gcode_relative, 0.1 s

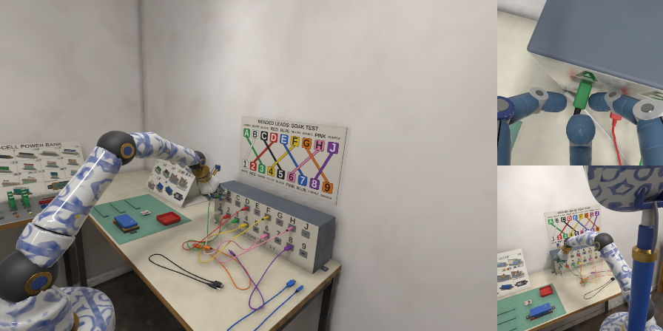R 724 171 127, 55 17 -81, -14 -95 -29, 26, tips 0 -24 138, 16 9 143, 18 -10 95. Base. Camera 30 -677 561, 70 67 -24, 70 -71 6

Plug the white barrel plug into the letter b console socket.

G91 G1 X-3.3 Y0.2 Z1.3 A0.0 B0.0 C0.0 S27.0
